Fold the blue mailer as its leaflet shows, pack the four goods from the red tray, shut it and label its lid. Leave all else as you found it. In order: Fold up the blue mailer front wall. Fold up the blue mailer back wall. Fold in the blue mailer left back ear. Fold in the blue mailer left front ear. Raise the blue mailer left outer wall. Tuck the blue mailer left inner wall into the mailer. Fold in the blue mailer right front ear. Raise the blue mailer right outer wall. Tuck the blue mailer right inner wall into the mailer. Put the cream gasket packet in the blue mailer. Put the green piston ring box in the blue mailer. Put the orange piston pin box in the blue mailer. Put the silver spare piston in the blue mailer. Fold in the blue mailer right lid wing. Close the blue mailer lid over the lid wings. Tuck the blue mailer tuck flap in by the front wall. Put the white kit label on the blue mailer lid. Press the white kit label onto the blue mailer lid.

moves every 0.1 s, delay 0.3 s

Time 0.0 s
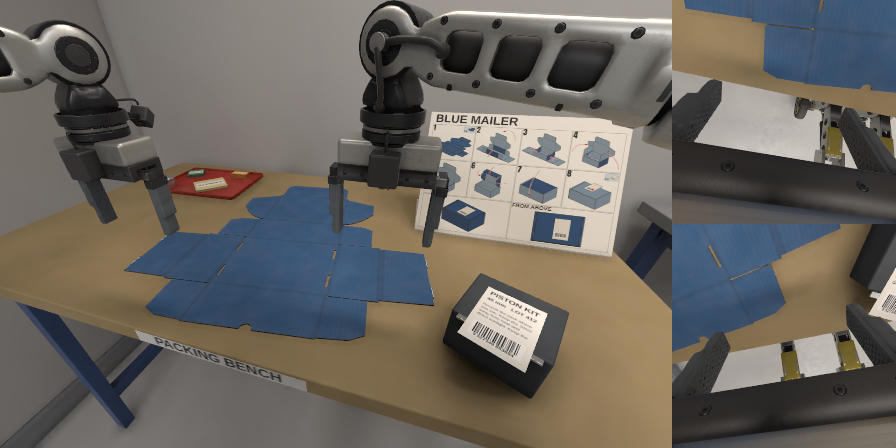C530 R513551330500600500596500472110e567506283 L424553340500600500596500472110e386504279 E516530

hold
R500498500 L500498500
R500494500e500494500 L500494500e500494500
R500488500e500488500 L500488500e500488500
R500483500e500483500 L500483500e500483500
R500479500e500480500 L500478500e500480500
R500474500e499477499 L500474500e501476500
R500476500e499478500 L500477500e501477500
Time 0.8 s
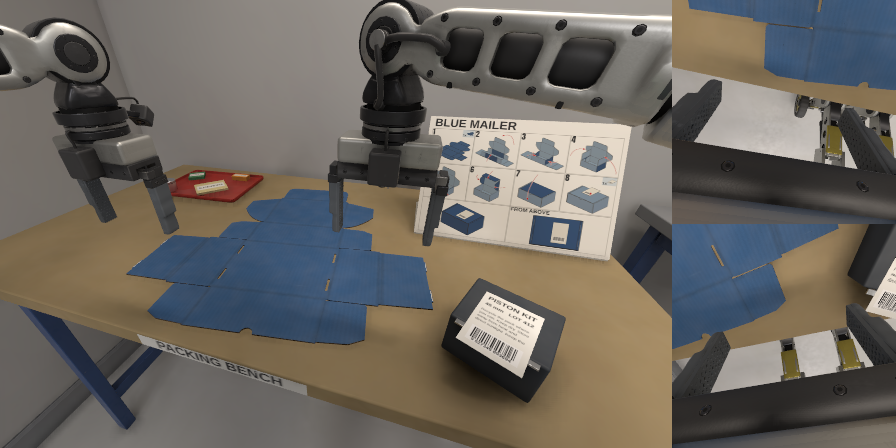C530 R513550330500600500596500472110e567507282 L424552340500600500596500472110e386505279 E516530

R500478500e500479500 L500478500e500479500
R500480500e500479500 L500479500e500479500
R500479500e500479500 L500480500e500479500
R500479500e500479500 L500480500e500479500
R500479500e500479500 L500479500e500479500
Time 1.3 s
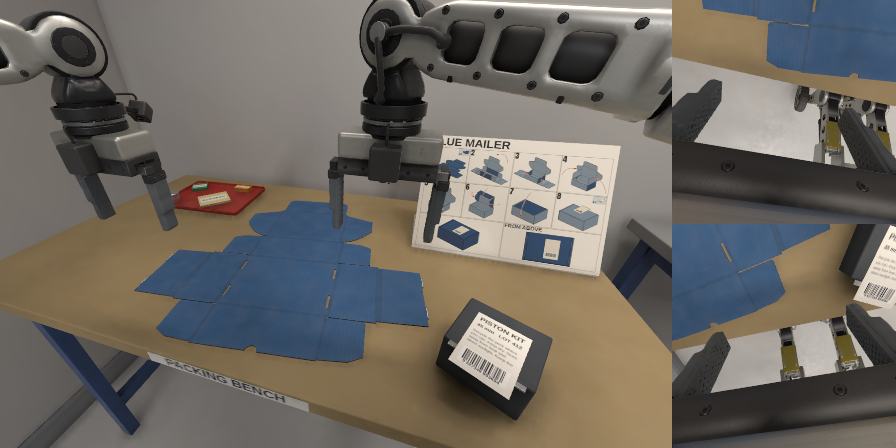C530 R513549330500600500596500472110e567507282 L424551340500600500596500472110e387505278 E516530

R500480500e500479500 L500479500e500480500
R500480500e500480500 L500479500e500480500
R500480500e500480500 L500481500e500480500
R500481500e500480500 L500481500e500480500
R500481500e500480500 L500481500e500480500
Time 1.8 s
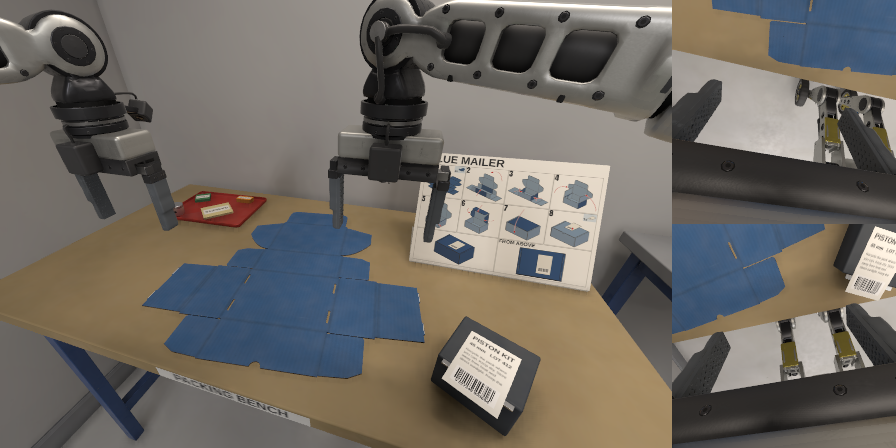C530 R514549330500600500596500472110e567506282 L424551340500600500596500472110e387505279 E516530

R500480500e500480500 L500480500e500480500
R500481500e500481500 L500481500e500481500
R500482500e500482500 L500482500e500482500
R500485500e501483501 L500485500e499483500
R500490500e502486501 L500490500e498486500
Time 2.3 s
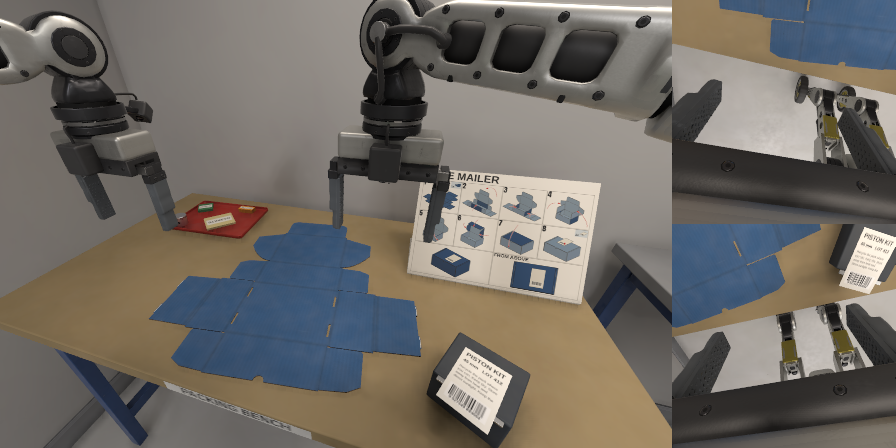C530 R513549330500600500596500472110e567506282 L424551340500600500596500472110e387504279 E516530

hold
hold
hold
hold
hold
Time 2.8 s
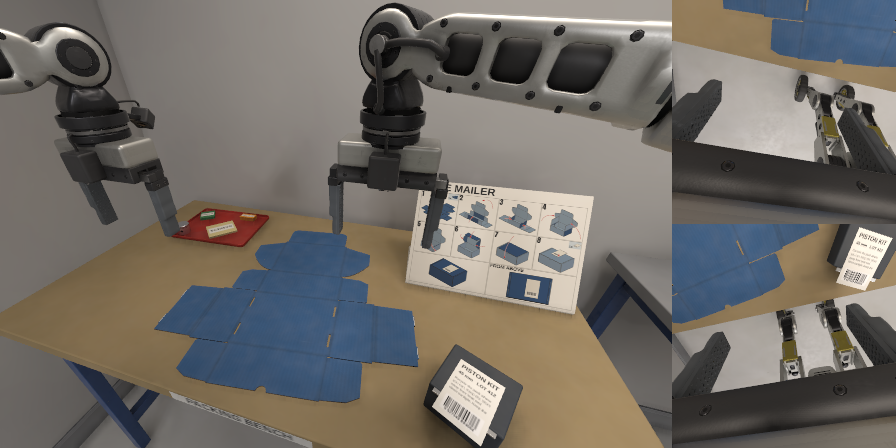C530 R513551330500600500596500472110e567506283 L424553340500600500596500472110e386504279 E516530

hold
R499500500500500501500
R496500499500502503500
R492501498499504505500
R487502497498505508500e502501500
R482502495497507511500e505501499
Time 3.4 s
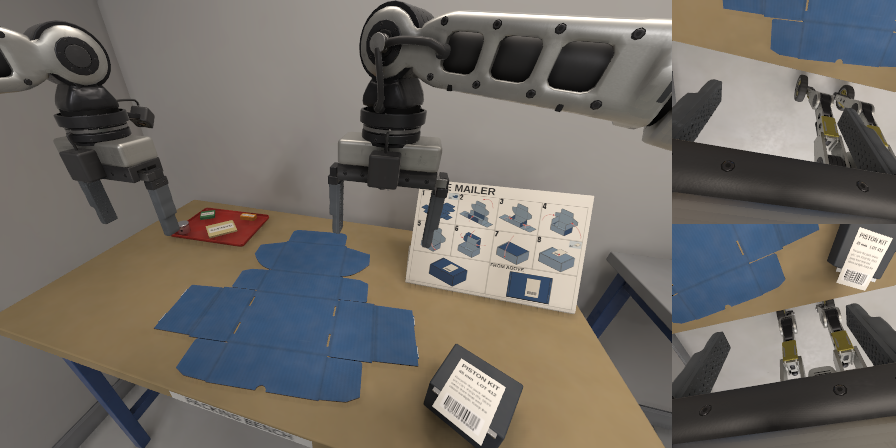C530 R513551330499600500596501472110e567506283 L424553340500600500596500472110e386504279 E516530

R479500494496510514500e507502499
R475499492495513517500e510504499
R472497491493515519500e511505499
R469492490490517521500e511505499
R467488489487519523500e512505498
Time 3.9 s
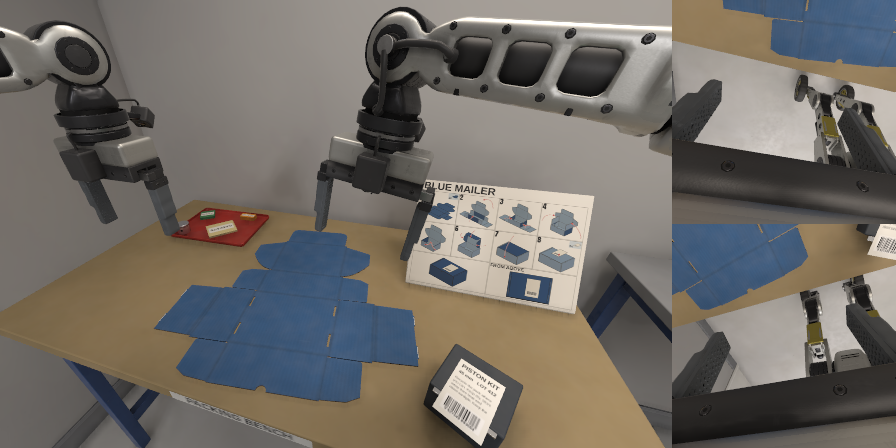C530 R505552327482598497590516460110e570507282 L424553340500600500596500472110e386504279 E516530

R467482490483522525500e514507498
R468476491479524526500e515510498
R470471494475526527500e516510497
R474466497471527528500e516508496
R480462501466528529500e517509496
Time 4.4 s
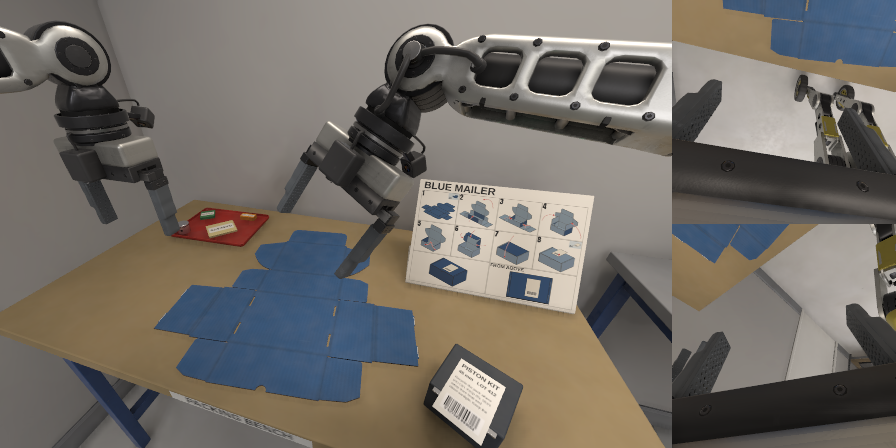C530 R488546322442581491559534427110e576510282 L424553340500600500596500472110e386504279 E516530

R487460507461528529500e518511495
R495460514457528529500e517512495
R503463520454528529500e518512494
R512468526450527529500e518512493
R520477531448526530500e517512493
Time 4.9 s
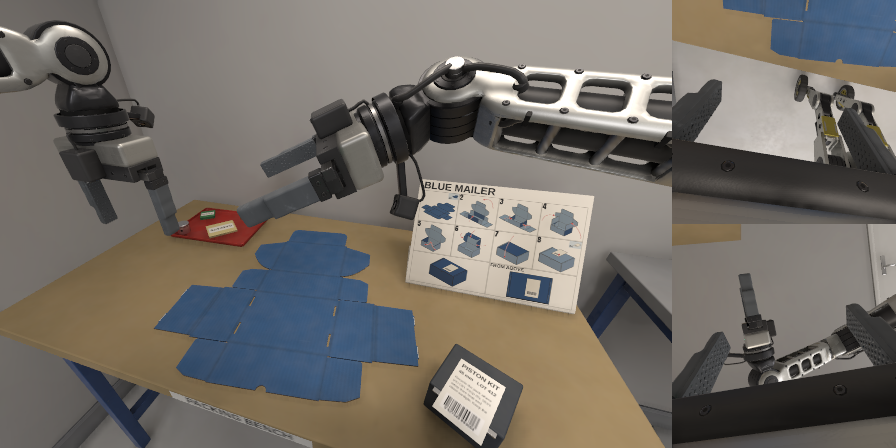C530 R475527321406535497501495400110e584515280 L424553340500600500596500472110e386504279 E516530

R527489534446525530500
R534501534445525530500
R539514532444525530500
R542527528444525529500
R543540521446526528500e516512489
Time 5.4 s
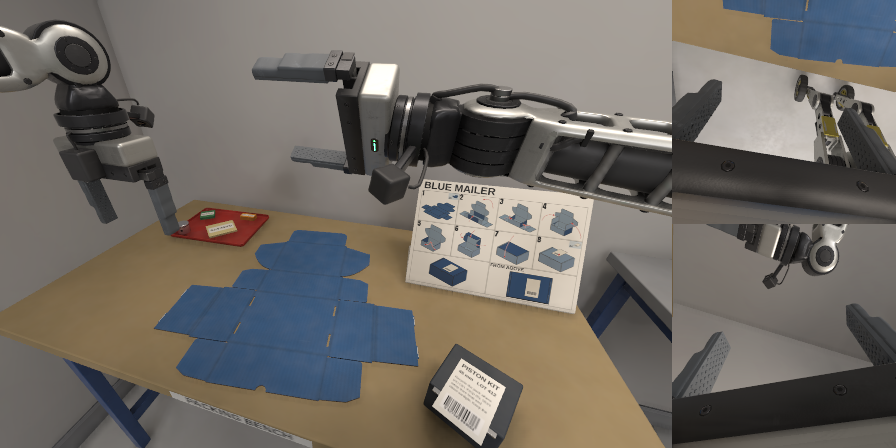C530 R483513336407496536487411456110e594521276 L424553340500600500596500472110e386504279 E516530

R543550511447527526500e514509489
R543556501448527525500e514508488
R542561490450528522500e512509489
R539562479453528518500e513509488
R536561469456528515500e512508488
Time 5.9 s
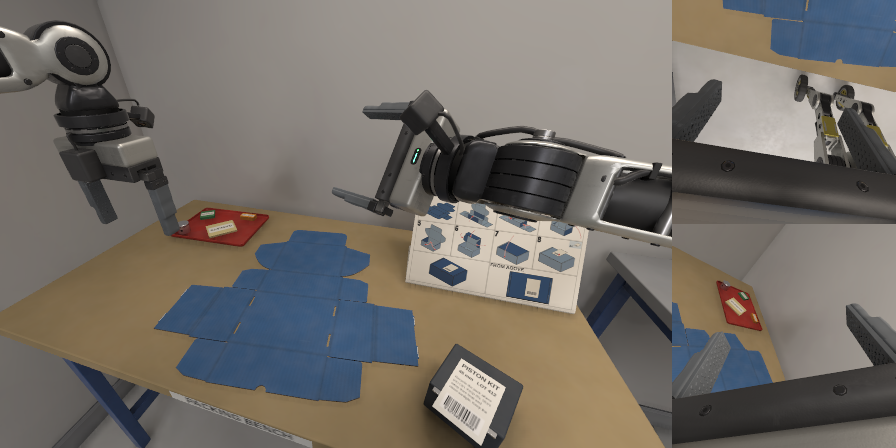C530 R506530349436514576542424549110e603527270 L424553340500600500596500472110e386504279 E516530

R534557460458528512500e511506488
R532552454461527508500
R530545450464526504500
R527539448467524501500
R525532448470522499500
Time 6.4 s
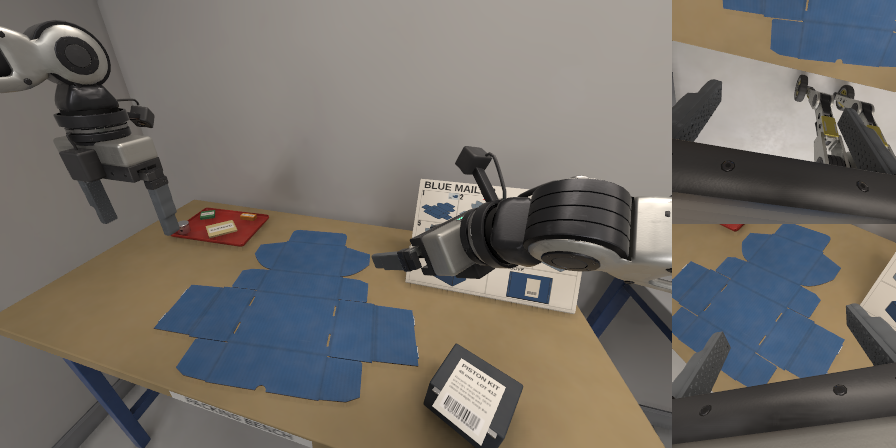C530 R527563335464564568587497548110e610533263 L424553340500600500596500472110e386504279 E516530

R523525450474520498500e505507492
R521518453477518496500e504507494
R518513458480515495500e505504494
R515509464484512495500e503503495
R513506470487509495500
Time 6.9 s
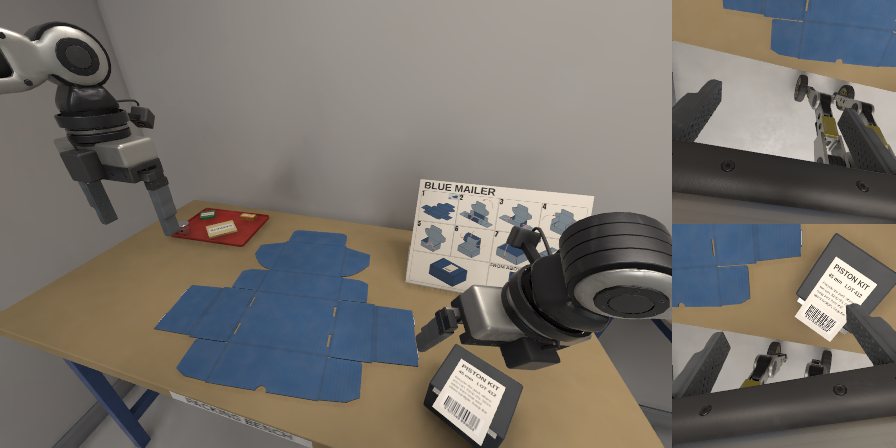C530 R542583307485594531599515500110e614535257 L424553340500600500596500472110e386504279 E516530

R511503477490507496500
R508502483492505497500
R504501490495503498500
R502500496
R500500499
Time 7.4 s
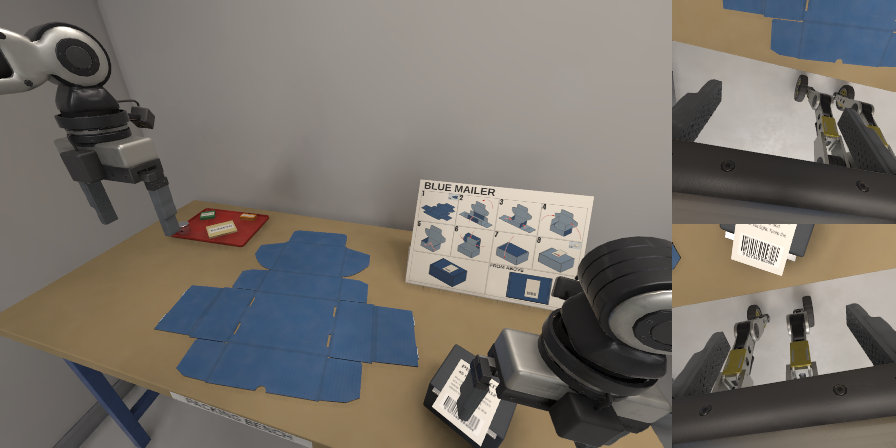C530 R551588288498600505597503475110e617537254 L424553340500600500596500472110e386504279 E516530

hold
hold
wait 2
L498501499500499500500
L495503498500497499500
L493505496500496499500
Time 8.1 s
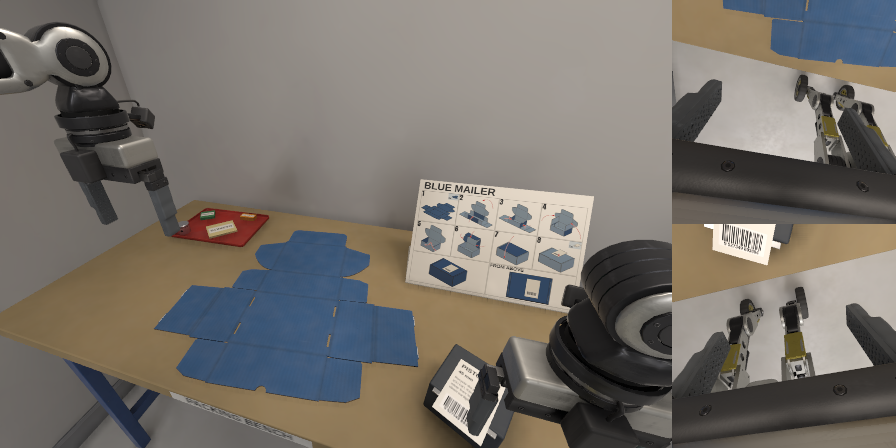C530 R552589285500600500596500473110e617537253 L424553340500600500596500472110e386504279 E516530

L491507495499494499500e494506493
L490510493499493498500e493508491
L490512492499492497500e491512490
L490515491498491497500e490515491
L492518490497490496500e489519491
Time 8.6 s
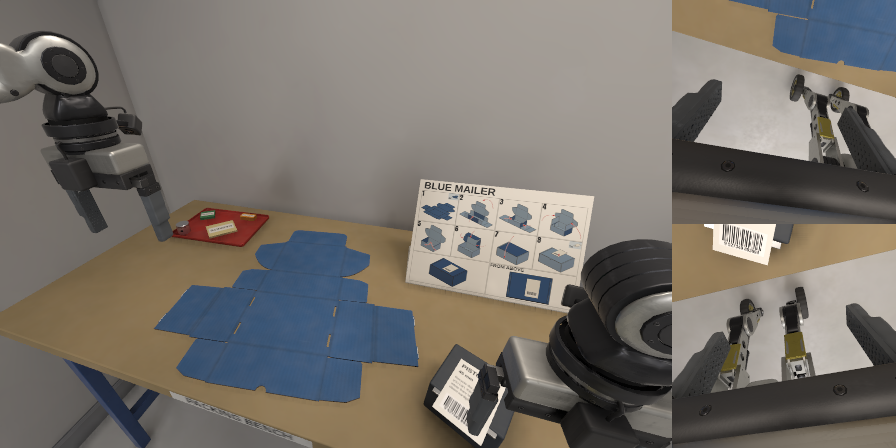C530 R552588285500600500596500473110e617537253 L420556338502600499598498480110e384507277 E516530

L496521489497490495500e489524492
L500524489497491495500e490525492
L506526489496492495500
L512527489496493494500
L519527489495494494500e496533502
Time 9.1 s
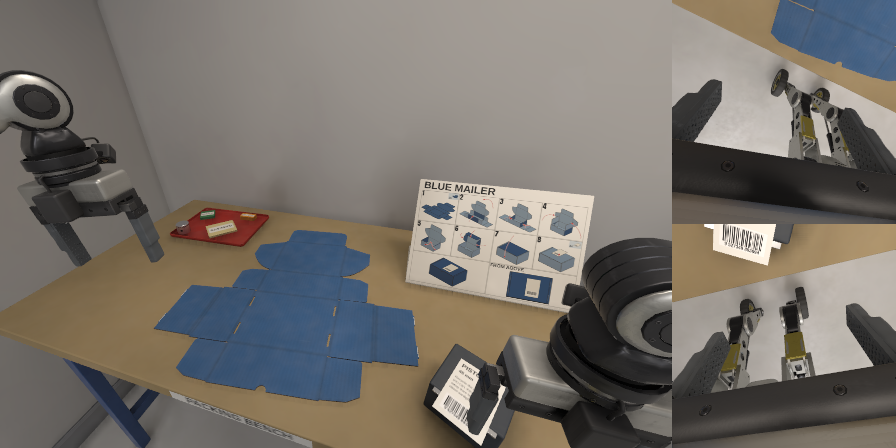C530 R552588285500600500596500473110e617537253 L417565332510599496599490498110e378517271 E516530

L526526490495496494500e499534507
L533525490495498494500
L538522490496499495500e506531515
L543518491497501495500e509516517
L549515489497503496500e512516522
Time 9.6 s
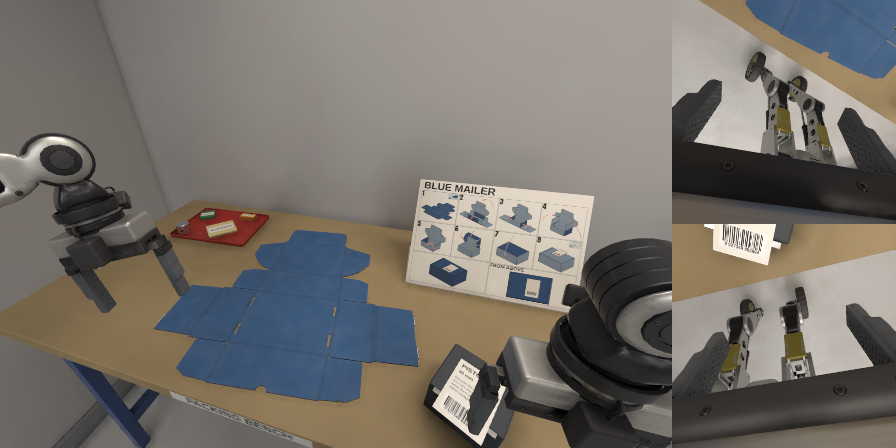C530 R552588285500600500596500473110e617537253 L427580327522597490597479510110e376533272 E516530

L550511488497505498500e516521526
L548507488499506499500e520517528
L546504487500507500500e520509528
L543501486501508501500e522503529
L540500485503508503500e524500529
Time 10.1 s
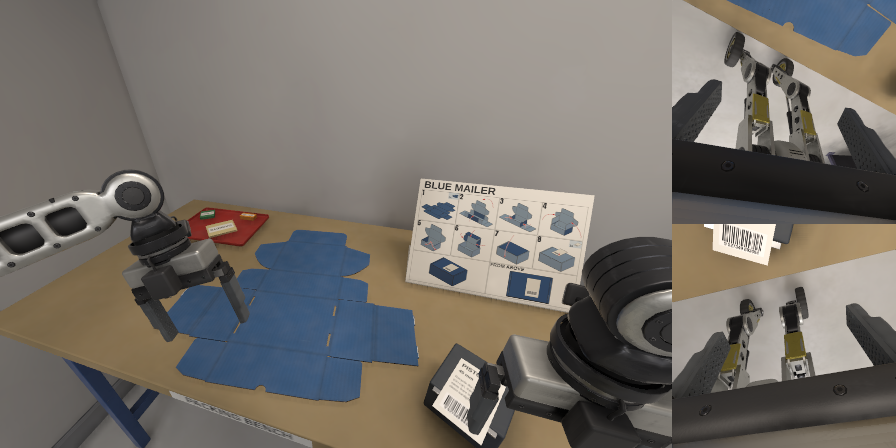C530 R552588285500600500596500473110e617537253 L452588321527595483596474506110e382548283 E516530

L535499484504508504500e524497527
L530498485505508504500e524493525
L524498486505508505500e524489523
L520499487505507506500e523487521
L515499489506506506500e520487517
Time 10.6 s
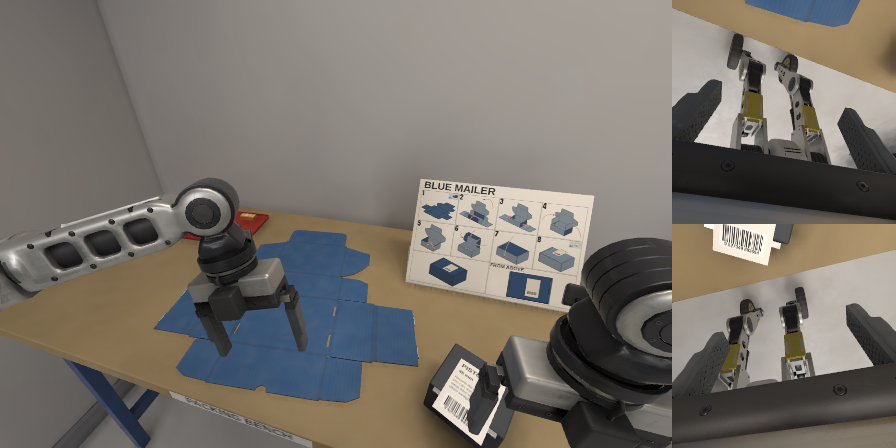C530 R552588285500600500596500473110e617537253 L474589313519597483597479491110e395550299 E516530

L511499490506505505500e519484514
L508499492506505505500e517485512
L506500494505504505500e514487510
L504500496504503504500e510489507
L502500497504502503500e508491505
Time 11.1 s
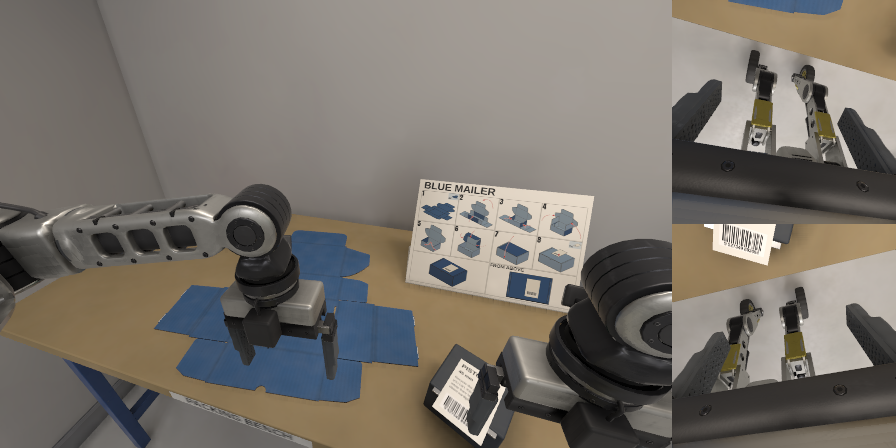C530 R552588285500600500596500473110e617537254 L483588306507600493597492477110e407543310 E516530

L501500498503502502500
L501500499
hold
hold
B500500502
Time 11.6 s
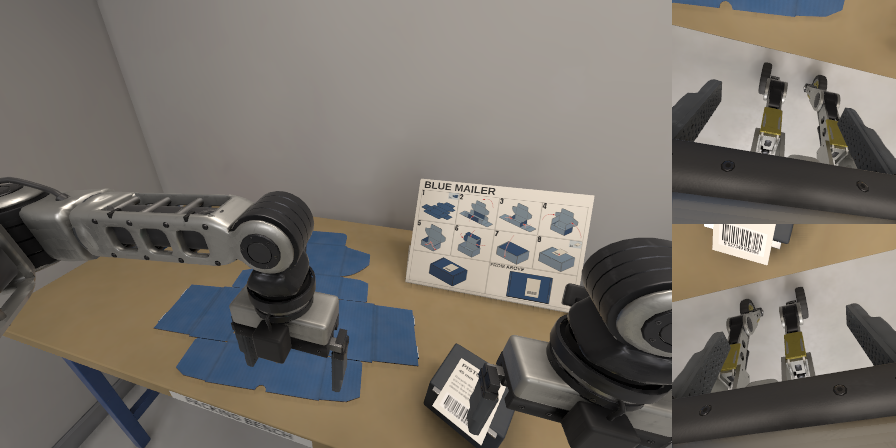C530 R552588285500600500596500473110e617537253 L484588304500600500596500472110e413538313 E516530

B500500507
L500500500 B500500515
R500500500 B500500523
B500500531
B500500539
L499500500 B500500547
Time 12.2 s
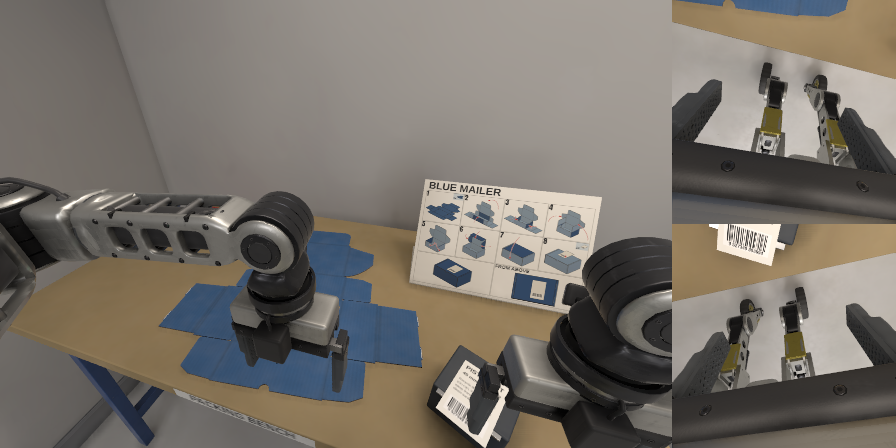C530 R552588285500600500596500473110e617537253 L484588304500600500596500472110e413538314 E516530

R499500501 B500500553
B500500559
B500500564
B500500569
B500500573
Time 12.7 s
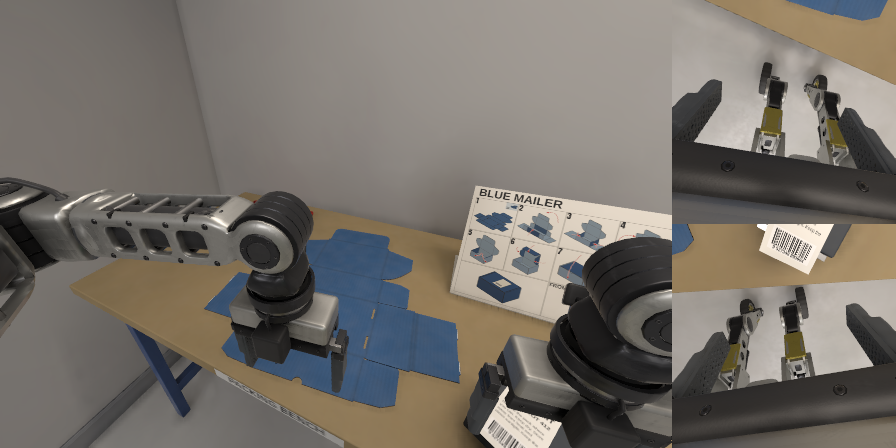C530 R552588285500600500596500473110e617537254 L484588304500600500596500472110e413538313 E516530

B500500577
B500500579
B500500580
B500500581
B500500581
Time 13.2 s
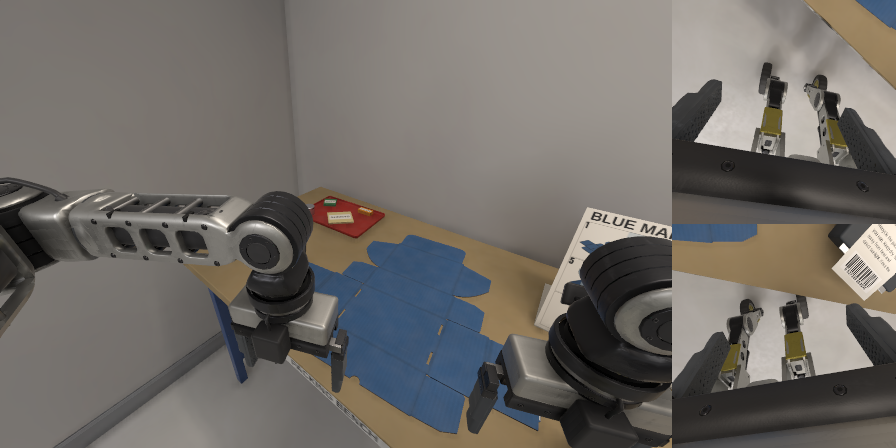C530 R552588285500600500596500473110e617537254 L484588304500600500596500472110e413538313 E516530

B500500580
B500500578
B500500575
B500500571
B500500566
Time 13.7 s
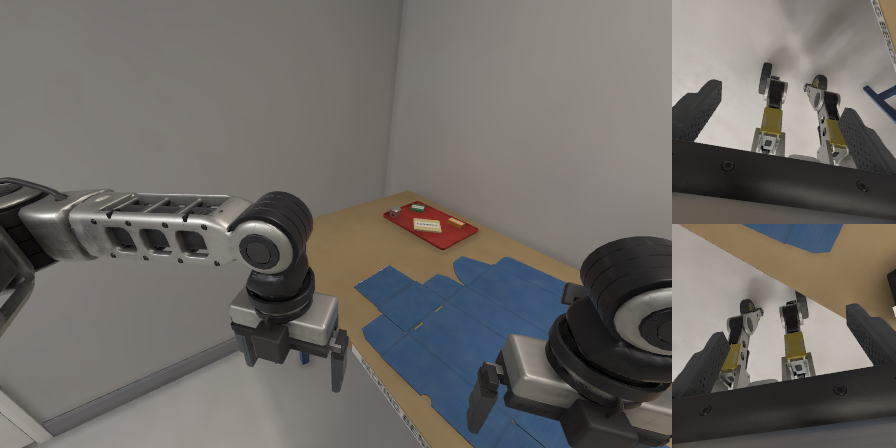C530 R552588285500600500596500473110e617537254 L484588304500600500596500472110e413538313 E516530

B500500561
B500500556
B500500550
B500500543
B500500535
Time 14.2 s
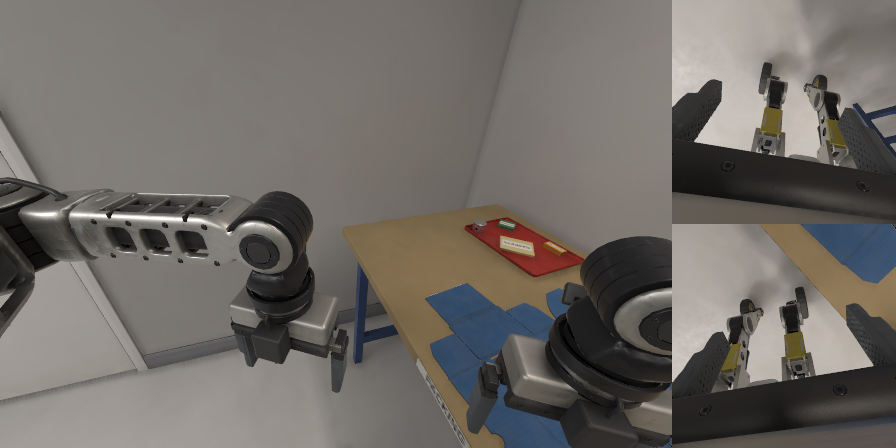C530 R552588285500600500596500473110e617537254 L484588304500600500596500472110e413538313 E516530

B500500527
B500500519
R501500499 B500500511
L501500500 B502500503
B510500500
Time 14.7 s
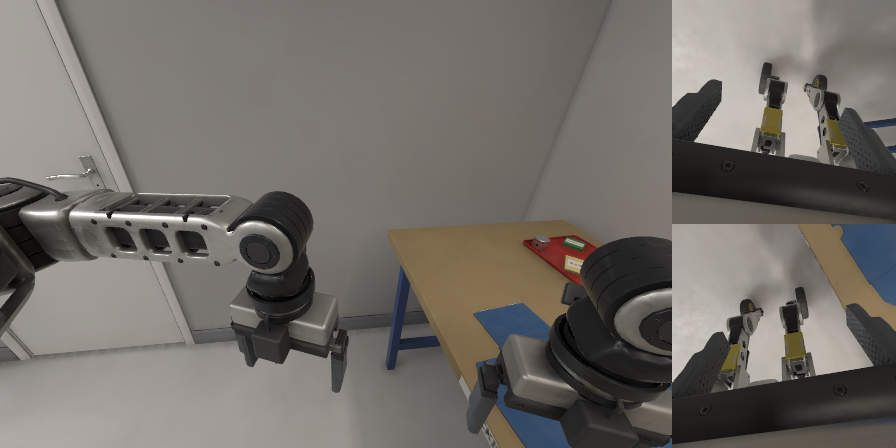C530 R552588285500600500596500473110e617537254 L484588304500600500596500472110e413538313 E516530

B522500500
B535500500
B546500500
B554500500
B559500500
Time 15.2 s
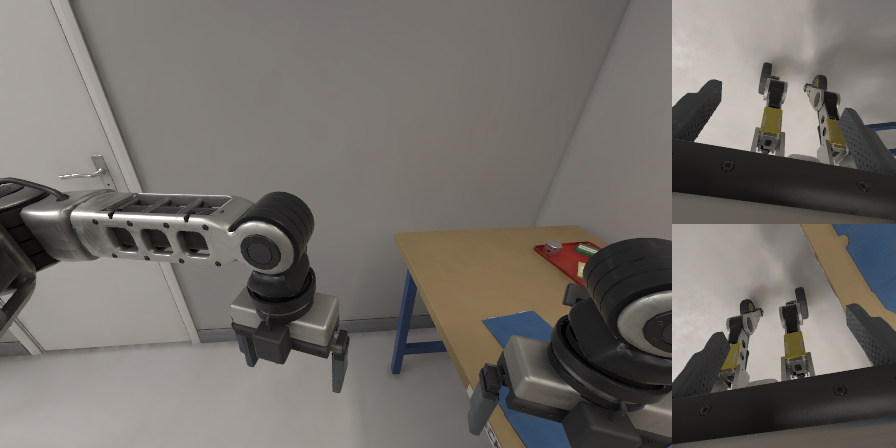C530 R552588285500600501596500473110e617537254 L485588305500600500596500472110e413538314 E516530

B562500500
L500500500 B561500501
B558500501
B552500500
B543500500
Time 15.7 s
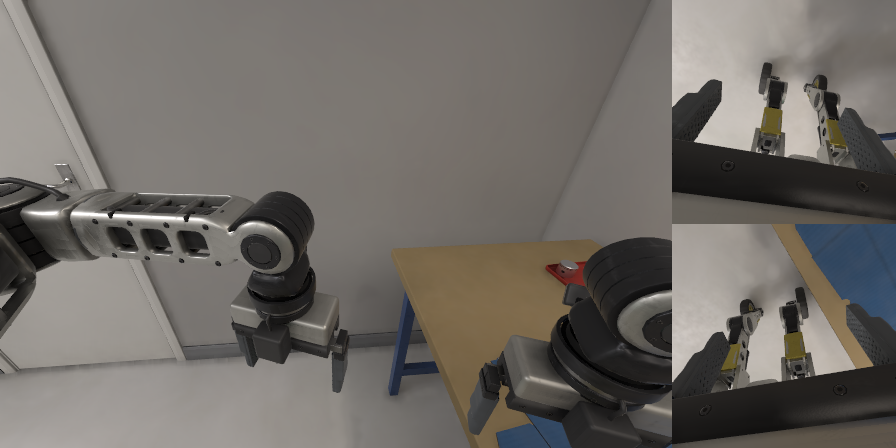C530 R552588285500600500596500473110e617537253 L484588304500600500596500472110e413538314 E516530

B532500500
B521500500
hold
B501500495
B499500487
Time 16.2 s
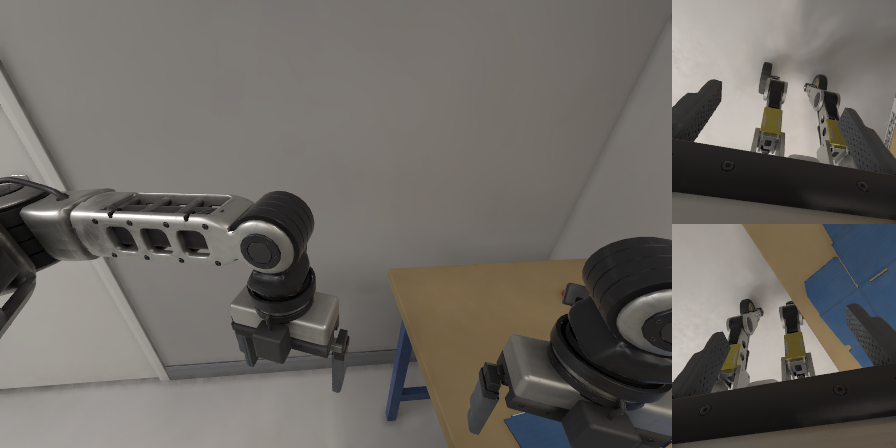C530 R552588285500600500596500473110e617537253 L484588304500600499596500472110e413538313 E516530

B499500477
B500500467
L501500500 B501500458
R501500499500501500500 B501500451
B500500444
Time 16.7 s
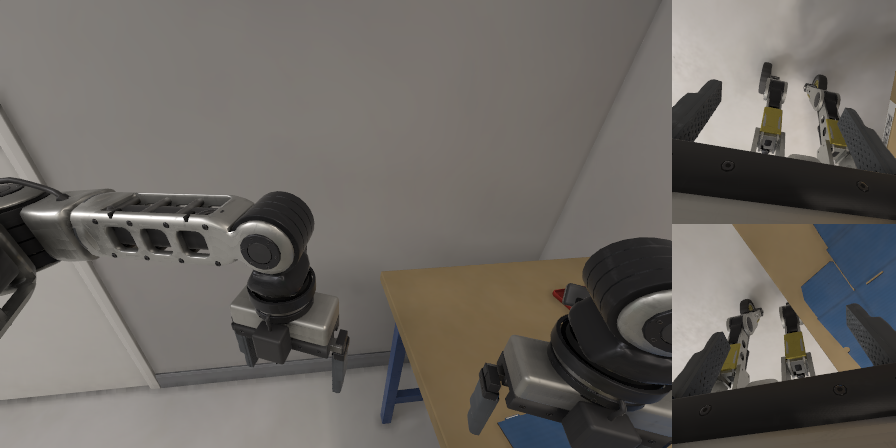C530 R552588285500600500596500473110e617537253 L484588304500600500596500472110e413538313 E516530

B500500437
B500500431
B500500427
L501500500 B500500424
B500500422
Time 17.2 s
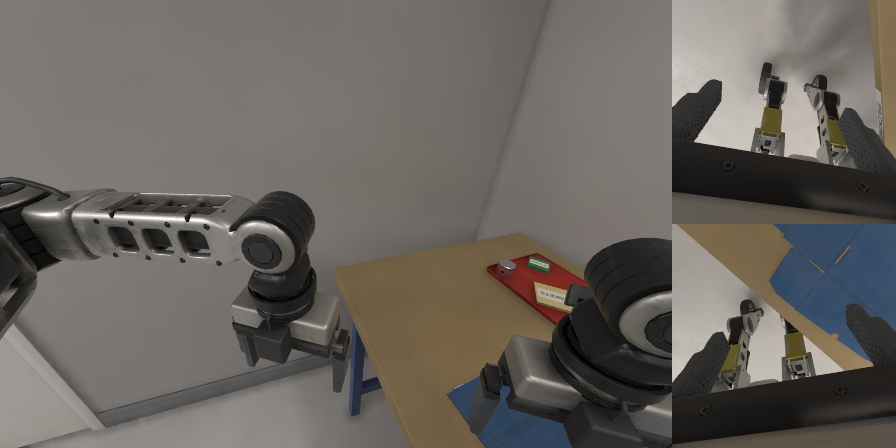C530 R552588285500600500596500472110e617537253 L485588304500600500596500472110e413538314 E516530

B500500421
B500500421
B500500422
B500500424
B500500428
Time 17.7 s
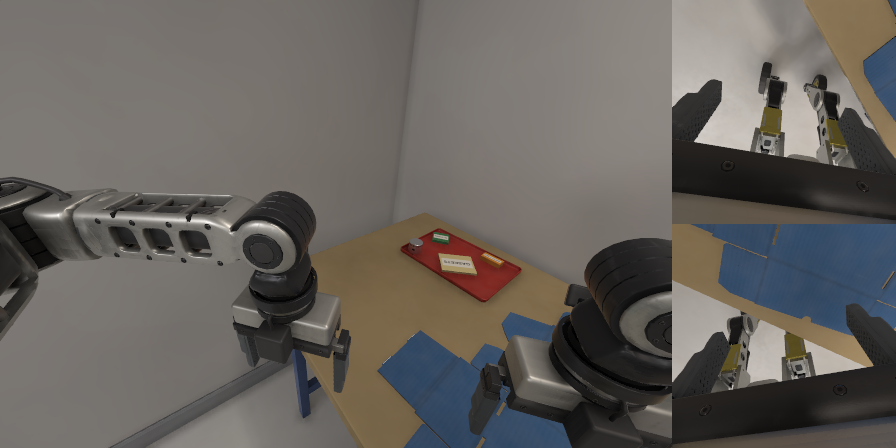C530 R552588285500600500596500472110e617537253 L485588304500600500596500472110e413538314 E516530

B500500433
B500500439
L499500500 B500500445
B500500453
B500500461
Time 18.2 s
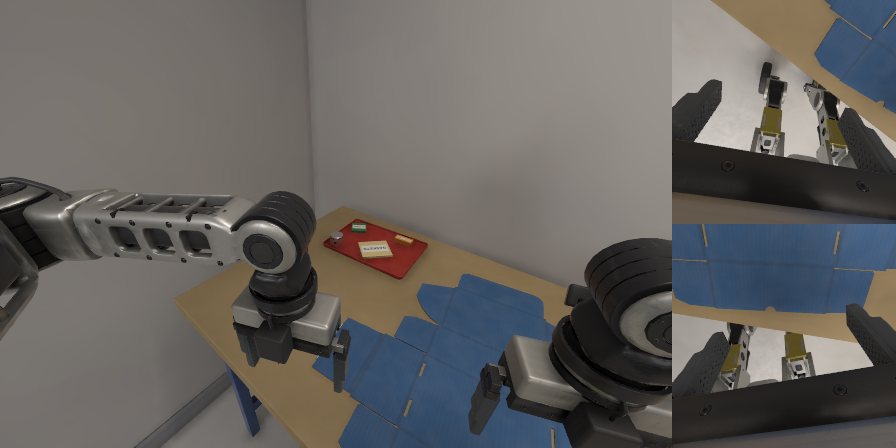C530 R552588285500600500596500472110e617537253 L485588304500600500596500472110e413538314 E516530

B500500470
B500500479
R499500501 B500500489
L499500500
hold
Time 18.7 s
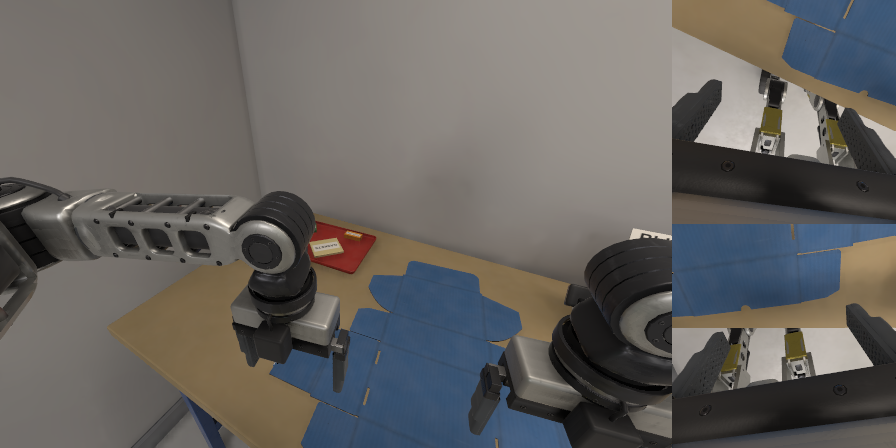C530 R552588285500600500596500472110e617537253 L485588304500600500596500472110e413538314 E516530

hold
hold
E499501
E486516
E463541
E443564
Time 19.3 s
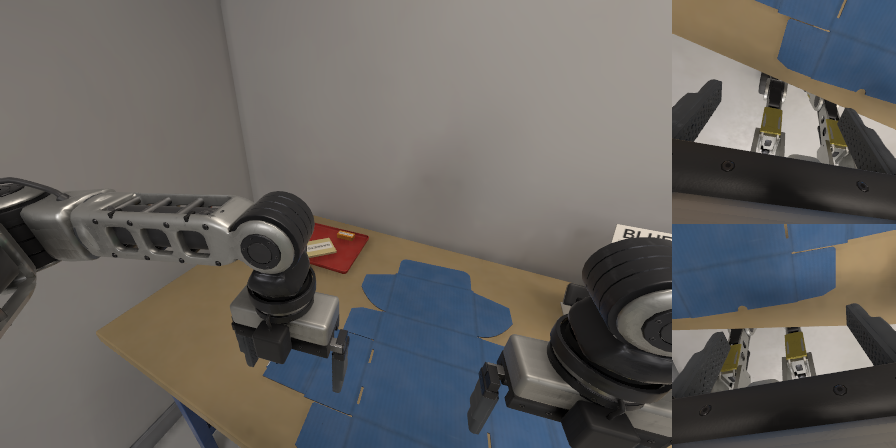C530 R552588285500600500596500472110e617537253 L484588304500600500596500472110e413538314 E516530

E439569
E454552
hold
hold
hold
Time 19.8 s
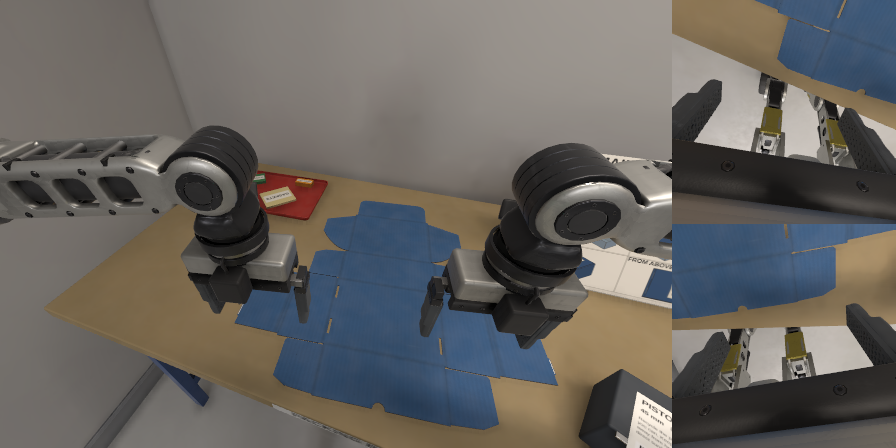C543 R540584296500600500600500491110e610532278 L470584302500600500600500491110e398533297 E505543

hold
hold
hold
R500504499500493500497 L508504508
R500509499501485499500 L517509517501501500495
R500511500501482499500 L525513525502502500500
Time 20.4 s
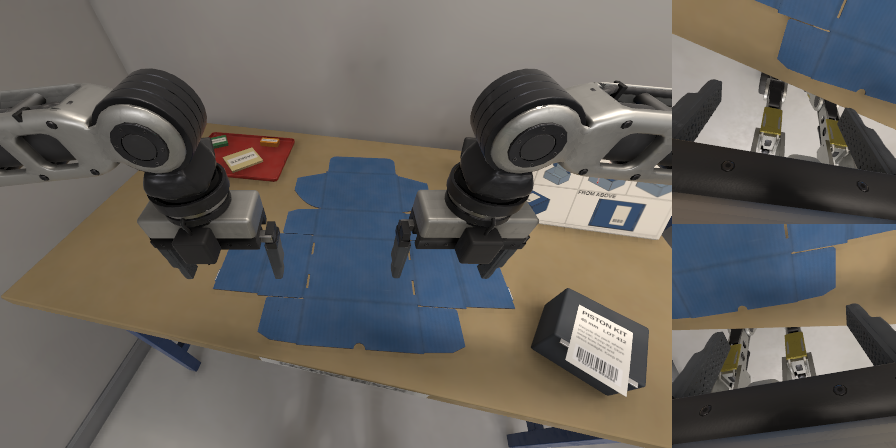C549 R534582301500600500600500500110e605530289 L464582301500600500600500500110e393532289 E500549

R499510499500482500495 L531516531503502500497
R499510498500483500500 L534517534503502500500
R500511499501483499497 L534517535503502500497
R500510499501482499500 L534517535503502500500
R499510499501482499500 L534517534503502499496
